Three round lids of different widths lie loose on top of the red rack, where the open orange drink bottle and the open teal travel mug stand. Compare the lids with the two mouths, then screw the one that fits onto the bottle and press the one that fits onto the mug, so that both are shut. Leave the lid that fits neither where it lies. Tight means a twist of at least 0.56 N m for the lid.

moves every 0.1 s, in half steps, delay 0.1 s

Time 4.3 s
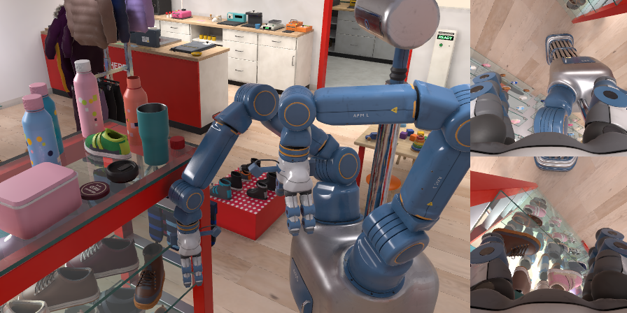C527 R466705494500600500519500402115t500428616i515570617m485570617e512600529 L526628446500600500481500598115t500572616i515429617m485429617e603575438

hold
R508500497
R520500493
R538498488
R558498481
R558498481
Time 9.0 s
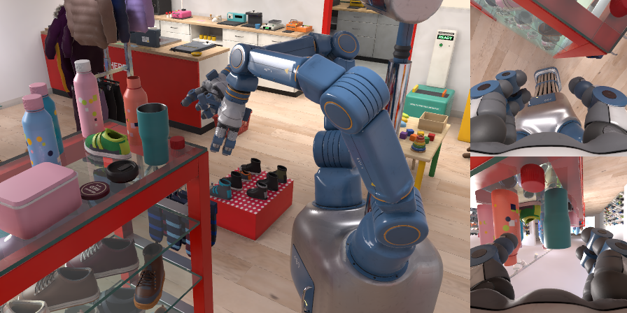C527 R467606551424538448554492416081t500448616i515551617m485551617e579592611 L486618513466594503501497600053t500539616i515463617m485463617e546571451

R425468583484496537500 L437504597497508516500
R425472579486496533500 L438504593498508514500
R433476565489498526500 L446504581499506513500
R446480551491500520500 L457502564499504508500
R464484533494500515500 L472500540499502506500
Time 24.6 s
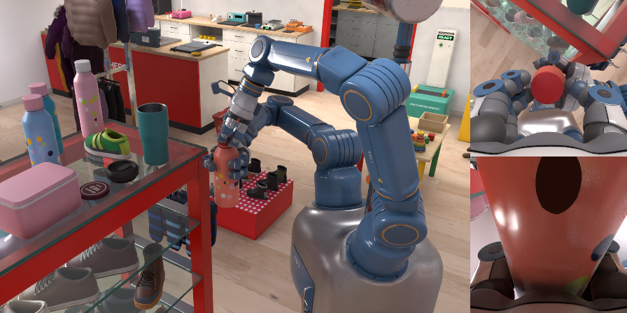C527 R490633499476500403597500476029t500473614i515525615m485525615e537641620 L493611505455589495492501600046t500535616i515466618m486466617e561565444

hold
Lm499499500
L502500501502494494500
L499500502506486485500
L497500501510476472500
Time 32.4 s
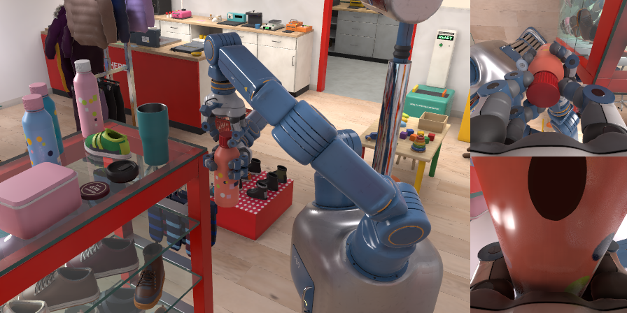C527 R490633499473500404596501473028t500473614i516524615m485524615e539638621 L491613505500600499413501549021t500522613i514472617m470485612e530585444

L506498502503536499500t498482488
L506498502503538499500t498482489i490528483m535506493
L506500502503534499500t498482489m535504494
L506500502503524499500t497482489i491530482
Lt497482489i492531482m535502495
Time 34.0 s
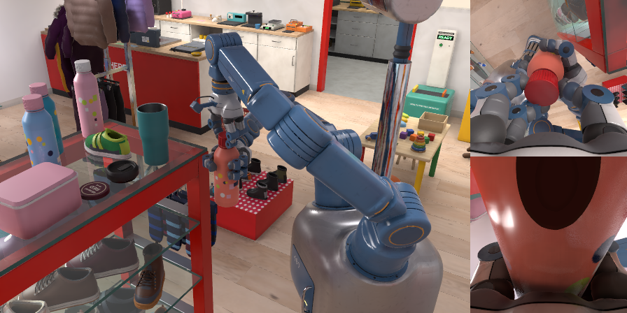C527 R490633498473502404596501473028t500473614i516523615m486524616e538636620 L491613506500600499442501581020t500521613i509466617m472490610e528587444

Lt498487492i497529486m525497500
L504498500501496498500t499495498i498511497m508499501
L503496499501488498500t500501500i500501500m500499500
L503496499502484501500t500501500i499499500m499499500
L501496498502480501500t500501500i498499500m500498500
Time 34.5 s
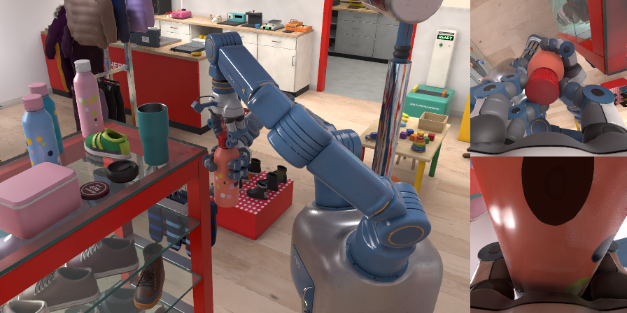C527 R490633498474501403597501474028t500473614i515524615m485524616e538638620 L491613506501600499436501577023t500523614i511466618m471489611e529587445

L502496496503478499500t500501499i498498500m501497500
L502496496500478500500t500505500i499495500m502491502
L501488498500482500500t500513501i503489500m506477505
L501478498502484501500t500517501i504491500m509477506
L502468490502476501500i504495499m507481504
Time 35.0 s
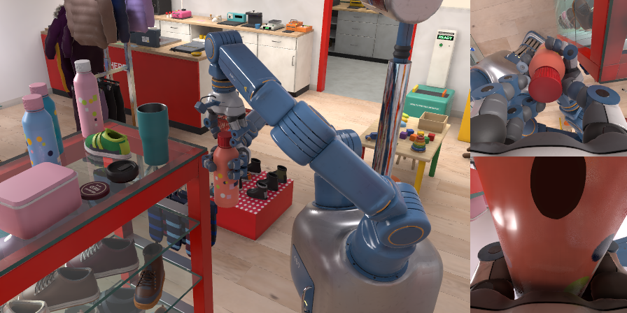C527 R490633498475500403597500475028t500473614i515524615m485524616e537640620 L491611505501600500423500564042t500532615i511460618m475476614e530585445

R502498501 L503460477501464503500t500507500i503500499m506488502
R498490504 L507466459507454505500t500501500i502503499m505493501e529480467
R495478511 L515480441509448508500i501503500m504496501e544478438
R489462519500502500500 L526490430508444506500i501503500
R483446530500506500500 L533496427508442501500
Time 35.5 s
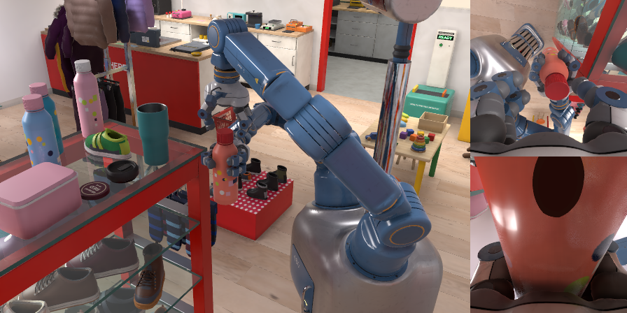C527 R489629501475500403597500475028t500473614i515524616m485524616e539640621 L493604495495600505404494528059t500541615i515459617m484461617e541579434

R472430545500510500500 L540500428503442497500
R465418557500514500500e533454510 L542504429497444492500
R456420566500520500500e542446509 L539506434493452491500
R449428572500526500500 L533506443493462491500
R443442578500530500500 L523504457497476492500
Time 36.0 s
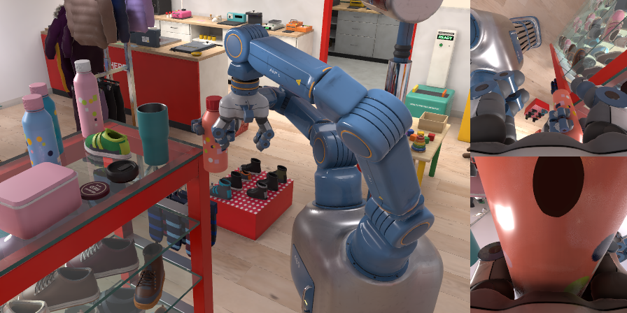C527 R479609516462501408592500462028t500473614i515524616m484524616e549628623 L503605475498600502403498477058t500541615i515460617m484461618e560572424

R435456581499532502500 L514502473497488497500
R426472581499532502500 L507502488498494499500
R418482580498530499500
R411492571500528500500
R404500561500526500500
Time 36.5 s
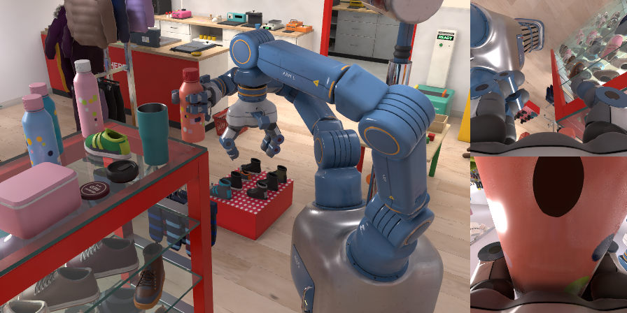C527 R459600538437500422578500437028t500473614i515524616m484524616e554620623 L506605470500600501405500468058t500541615i515460617m484461618e564571423

R399506548500522500500
R395512536500520500500
R395518520500518500500
R405522509500516500500
R428524500500514500500
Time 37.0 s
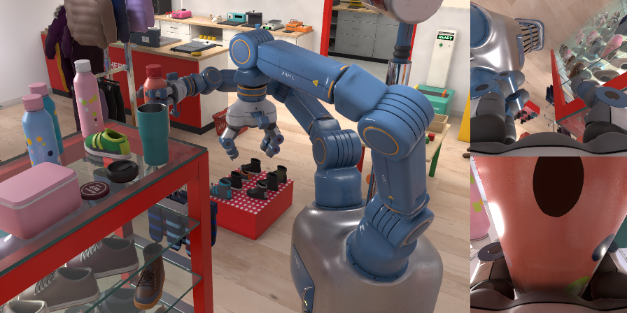C527 R431603549423500436564500423028t500473614i515524616m484524616e539618617 L506605470500600501405500468058t500541615i515460617m484461618e564571423

R455524494500512500500
R479520493
R497518497
hold
R502504501501502498500
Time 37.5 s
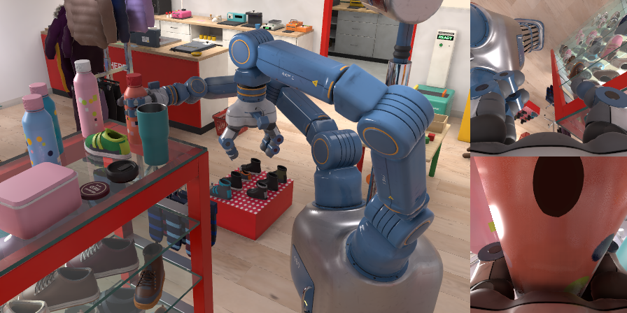C527 R422609548419499441559500419028t500473614i515524616m484524616e535618615 L506605470500600501405500468058t500541615i515460617m484461618e564571423

hold
hold
hold
hold
Rt500512494i500493497m500493497
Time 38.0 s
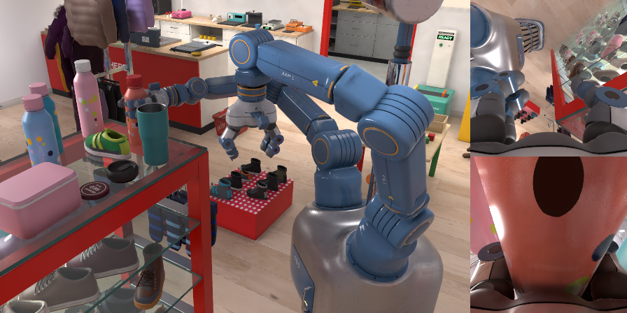C527 R422609548419500442558500419028t500473614i515524616m484524616e535617615 L506605470500600501405500468058t500541615i515460617m484461618e564571423

Rt500499500i500499500m500499500
Ri500501500m500501500
Rt500499500i500501500m500501500
Rt500500499i500502499m500502499
Rt500499499i500502499m500502499
Rt500492500i500510500m500510500
